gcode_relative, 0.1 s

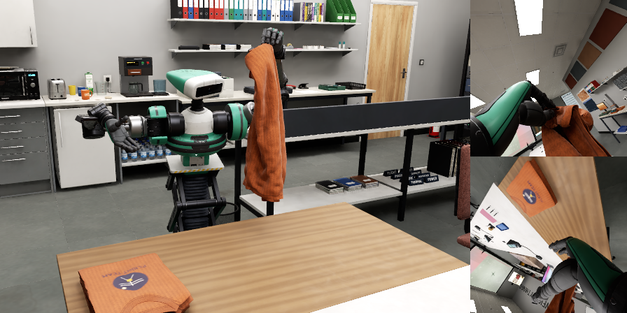R 611 -373 459, 82 53 23, 19 14 -97, 96, tips 15 -12 123, 21 106 124, 4 106 125, -13 107 122, -28 104 102. L 680 129 782, 83 -46 -32, -27 16 -95, 1, tips 14 -41 124, 22 -55 127, 4 -60 123, -12 -54 120, -28 -52 109. Base. Camera 2288 -462 819, -92 28 -26, 28 96 1

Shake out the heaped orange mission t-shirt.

T1 G91 G1 X-8.6 Y-5.6 Z0.5 A5.9 B3.2 C-1.7 S96.0
T2 G91 G1 X0.0 Y0.0 Z0.0 A0.0 B0.0 C0.0 S0.0
